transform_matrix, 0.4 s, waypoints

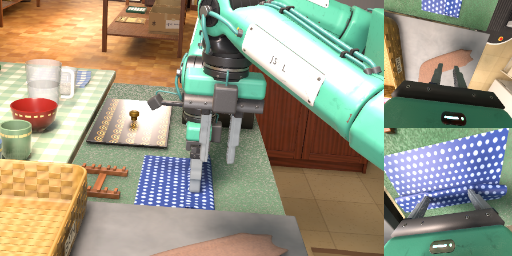R 514 60 746, -1 0 -100, 0 -100 0, 100. L 494 338 912, 0 -1 -100, -100 0 0, 28. Base. Camera 550 1092 1229, -2 -94 -35, -100 -1 8
right matrix: 1.000 -0.002 -0.008 0.514 -0.002 -1.000 -0.001 0.060 -0.008 0.001 -1.000 0.746; gripper: 0.100
left matrix: 0.001 -1.000 0.001 0.494 -1.000 -0.002 -0.006 0.338 0.006 -0.001 -1.000 0.912; gripper: 0.028
base: 0.000 0.000 0.000

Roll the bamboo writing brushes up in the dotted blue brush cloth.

right matrix: 1.000 0.008 -0.011 0.497 0.008 -1.000 0.004 0.060 -0.011 -0.004 -1.000 0.772
left matrix: 0.001 -1.000 0.001 0.494 -1.000 -0.001 -0.006 0.338 0.006 -0.001 -1.000 0.912
base: 0.000 0.000 -0.001
